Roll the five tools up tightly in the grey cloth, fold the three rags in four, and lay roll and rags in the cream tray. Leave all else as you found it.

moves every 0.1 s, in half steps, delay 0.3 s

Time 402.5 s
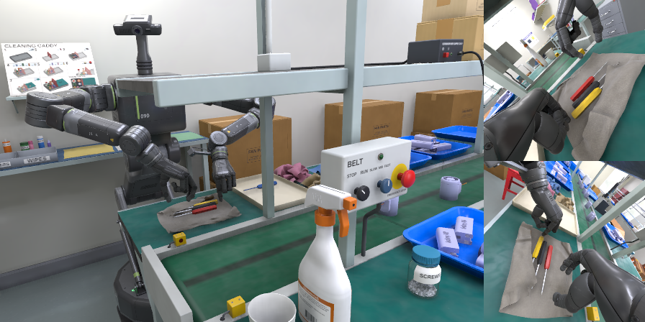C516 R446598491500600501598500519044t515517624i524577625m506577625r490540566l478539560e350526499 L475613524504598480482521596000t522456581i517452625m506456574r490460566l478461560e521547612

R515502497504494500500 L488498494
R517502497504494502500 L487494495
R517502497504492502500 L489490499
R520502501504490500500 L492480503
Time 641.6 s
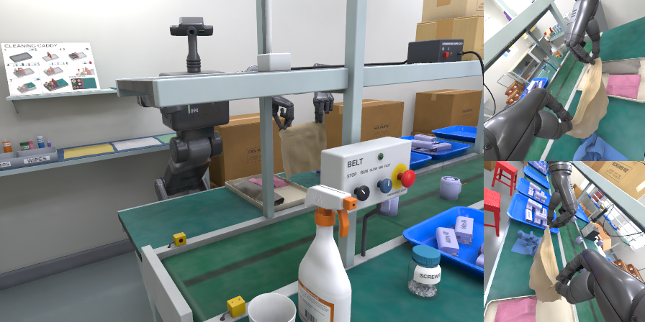C516 R537555565507600500600493497000t517535624i523550625m508547625r490543556l478542551e436522537 L575554588499600493515507599000t515463625i523453625m508450626r490457556l478458551e572526690

R490478502 L495476504
hold
hold
hold
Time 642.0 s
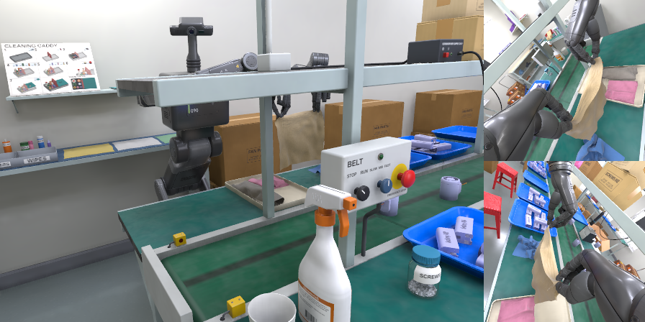C516 R534545566507600500600493497000t516538623i524551626m505541623r490543556l478542551e436518537 L573545590499600493515507599000t515463626i523453625m507450626r490457556l478458551e572524689

hold
hold
hold
hold
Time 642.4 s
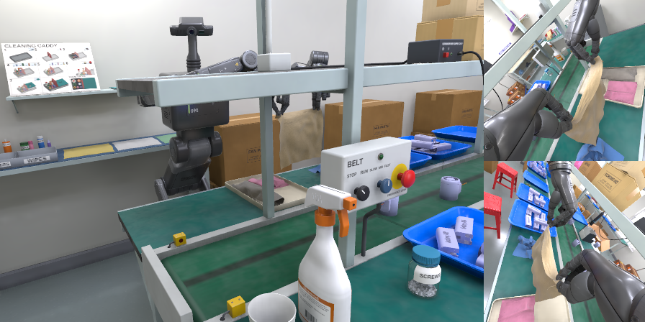C516 R534545566507600500600493497000t516539623i524551626m505541622r490543556l478542551e436518537 L573544590499600493515507599000t515463626i523453625m507450626r490457556l478458551e572524689

hold
hold
hold
hold
